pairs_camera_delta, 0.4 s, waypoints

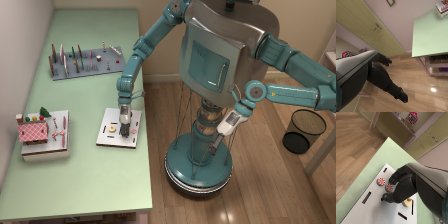R -197 84 1449, -2 67 74, -9 74 -67, 40, tips 15 19 125, 21 74 125, 4 75 125. L 194 107 1075, -6 68 73, 69 -51 52, 96, tips 15 12 123, 21 -106 124, 4 -106 125. Base. Camera 1162, 6 -68 -73

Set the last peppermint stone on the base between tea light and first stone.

R: position x=+1 y=-6 z=-7 grip=+1 thumb thumb_x=+0 thumb_y=+0 thumb_z=+0 index index_x=+0 index_y=+0 index_z=+0 middle middle_x=+0 middle_y=+2 middle_z=+0 | L: position x=+0 y=+0 z=+0 | base forward=+0 left=+0 turn_left=+0.0
